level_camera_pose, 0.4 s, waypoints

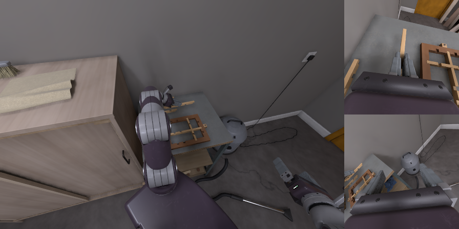R 445 488 151, 28 45 85, 87 24 -42, 94. L 50 632 649, 80 56 22, 26 1 -97, 11. Base. Head 47 49. Camera 1504, 0 76 65, 100 0 0
R611622288528545585587524458094 L513658412580556522526501403011 B500500500 E500500

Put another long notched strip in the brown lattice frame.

R611622287528545585587524458094 L519657373580557520524500403000
